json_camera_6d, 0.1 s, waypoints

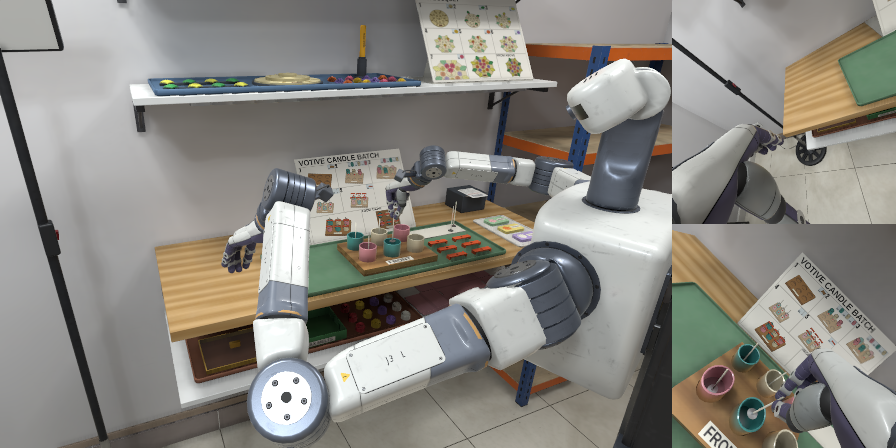R 178 -29 1394, -6 89 44, -59 -39 71, 0, tips 15 38 124, 16 52 126, 6 43 71, -10 40 63, -22 39 57. L -144 98 888, -1 92 39, 73 28 -62, 96, tips 15 12 123, 21 -106 124, 4 -106 125, -12 -107 122, -28 -104 102. Base. Camera 675, 2 -92 -39
{"right": {"position": [0.178, -0.029, 1.394], "rotation": [-0.807, 0.219, -0.549, -0.588, -0.390, 0.709], "gripper": 0.000, "thumb": [0.015, 0.038, 0.124], "index": [0.016, 0.052, 0.126], "middle": [0.006, 0.043, 0.071], "ring": [-0.010, 0.040, 0.063], "little": [-0.022, 0.039, 0.057]}, "left": {"position": [-0.144, 0.098, 0.888], "rotation": [0.684, -0.276, 0.676, 0.730, 0.277, -0.625], "gripper": 0.096, "thumb": [0.015, 0.012, 0.123], "index": [0.021, -0.106, 0.124], "middle": [0.004, -0.106, 0.125], "ring": [-0.012, -0.107, 0.122], "little": [-0.028, -0.104, 0.102]}, "base": [0.000, 0.000, 0.000]}

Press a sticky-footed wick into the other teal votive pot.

{"right": {"position": [0.177, -0.010, 1.404], "rotation": [-0.816, 0.216, -0.536, -0.575, -0.394, 0.717], "gripper": 0.000, "thumb": [0.015, 0.040, 0.124], "index": [0.017, 0.049, 0.125], "middle": [0.007, 0.043, 0.072], "ring": [-0.010, 0.041, 0.064], "little": [-0.021, 0.039, 0.057]}, "left": {"position": [-0.144, 0.098, 0.888], "rotation": [0.683, -0.276, 0.676, 0.730, 0.277, -0.625], "gripper": 0.096, "thumb": [0.015, 0.012, 0.123], "index": [0.021, -0.106, 0.124], "middle": [0.004, -0.106, 0.125], "ring": [-0.012, -0.107, 0.122], "little": [-0.028, -0.104, 0.102]}, "base": [0.000, 0.001, 0.000]}
